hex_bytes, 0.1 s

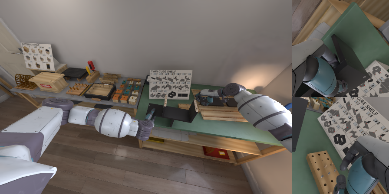R 460 614 548, -4 100 4, -61 -6 79, 3, tips 24 41 133, 26 76 136, 9 54 92. L 61 630 462, 42 0 91, 1 -100 0, 10, tips 23 -40 154, 30 -70 154, 6 -70 155. Base. Camera 755, 0 71 71, 100 0 0

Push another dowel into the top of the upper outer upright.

7B47D88E180680781DF88800800800800800800800800800800800800800800800FFF800800800800800800800800800800800800
